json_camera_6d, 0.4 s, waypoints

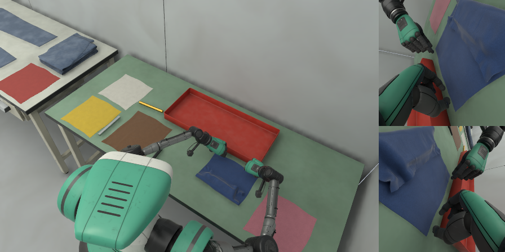R 319 234 1447, 24 28 93, -81 -47 35, 14, tips 15 26 124, 16 67 125, 6 43 74, -10 40 66, -22 39 60. L 163 147 1520, 28 32 91, -82 -41 39, 7, tips 16 -31 123, 16 -63 124, 6 -44 73, -10 -40 65, -21 -39 59. Base. Camera 1274, 3 -65 -76
{"right": {"position": [0.319, 0.234, 1.447], "rotation": [-0.536, 0.836, -0.112, -0.808, -0.471, 0.355], "gripper": 0.014, "thumb": [0.015, 0.026, 0.124], "index": [0.016, 0.067, 0.125], "middle": [0.006, 0.043, 0.074], "ring": [-0.010, 0.040, 0.066], "little": [-0.022, 0.039, 0.060]}, "left": {"position": [0.163, 0.147, 1.520], "rotation": [-0.492, 0.858, -0.147, -0.825, -0.405, 0.395], "gripper": 0.007, "thumb": [0.016, -0.031, 0.123], "index": [0.016, -0.063, 0.124], "middle": [0.006, -0.044, 0.073], "ring": [-0.010, -0.040, 0.065], "little": [-0.021, -0.039, 0.059]}, "base": [0.000, 0.000, 0.000]}

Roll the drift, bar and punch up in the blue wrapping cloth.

{"right": {"position": [0.318, 0.235, 1.449], "rotation": [-0.536, 0.836, -0.112, -0.808, -0.471, 0.355], "gripper": 0.016, "thumb": [0.016, 0.025, 0.124], "index": [0.015, 0.068, 0.126], "middle": [0.006, 0.043, 0.074], "ring": [-0.010, 0.040, 0.066], "little": [-0.022, 0.039, 0.060]}, "left": {"position": [0.163, 0.148, 1.522], "rotation": [-0.492, 0.858, -0.147, -0.825, -0.405, 0.395], "gripper": 0.016, "thumb": [0.015, -0.025, 0.124], "index": [0.015, -0.069, 0.125], "middle": [0.006, -0.043, 0.074], "ring": [-0.010, -0.040, 0.066], "little": [-0.021, -0.039, 0.059]}, "base": [0.000, 0.000, 0.000]}
